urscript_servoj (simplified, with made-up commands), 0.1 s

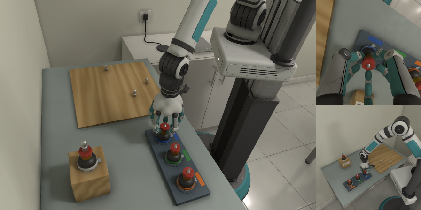R joints -53 36 110 0 34 -33, 365 397 82, 0 0 -100, 7 100 0, 44, tips 0 -30 147, 28 -9 147, 17 24 147, -18 24 147, -28 -9 147. Torso joints 777. Base. Camera 410 992 668, -2 -77 -64, -100 -5 8
servoj([-0.9165, 0.6259, 1.9180, -0.0062, 0.5973, -0.5815])
rq_move(185)
set_thumb([0.000, -0.030, 0.147])
set_index([0.028, -0.009, 0.147])
set_middle([0.017, 0.024, 0.147])
set_ring([-0.018, 0.024, 0.147])
set_little([-0.028, -0.009, 0.147])
set_torso([0.777])
set_base([0.000, 0.000, 0.0000])

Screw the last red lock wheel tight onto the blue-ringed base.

servoj([-0.9169, 0.6255, 1.9188, -0.0073, 0.5961, -1.0339])
rq_move(184)
set_ring([-0.018, 0.024, 0.146])
set_little([-0.029, -0.009, 0.147])
set_base([0.000, 0.000, -0.0001])
